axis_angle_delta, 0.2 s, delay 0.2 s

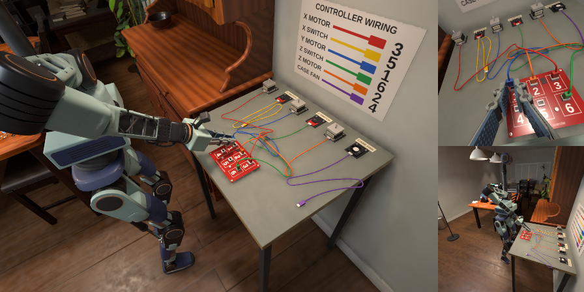R 406 -135 882, 75 15 -64, 16 -99 -4, 14. Base. Camera 227 -716 1507, 16 66 -73, 92 -36 -12

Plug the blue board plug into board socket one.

position: -0.1 0.0 -1.4; rotation: 0.06 -1.00 0.00 2.8; gripper: 0.0
base: 0.0 0.0 0.0
